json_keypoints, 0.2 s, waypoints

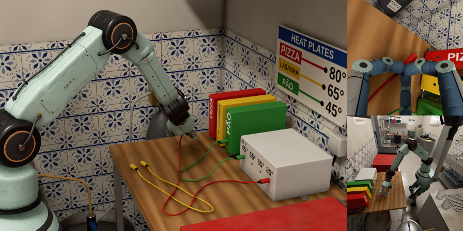R 560 358 67, 37 65 -66, 92 -19 34, 2, tips 0 -10 132, 5 3 129, -9 6 133. Base. Camera -13 -1258 817, 29 88 -37, 95 -31 0
{"arm": {"points": [515.2, 279.9, 145.6, 550.1, 360.3, 63.0, 570.0, 356.3, 70.2], "thumb": [0.0, -9.9, 132.5], "index": [4.9, 2.9, 129.1], "middle": [-8.6, 6.4, 132.8]}, "base": [0.0, 0.0, 0.000]}

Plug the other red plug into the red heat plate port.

{"arm": {"points": [505.7, 288.9, 148.3, 555.9, 369.1, 73.8, 573.3, 362.5, 81.1], "thumb": [0.0, -3.6, 127.6], "index": [0.6, 0.5, 126.0], "middle": [1.2, -0.5, 125.1]}}
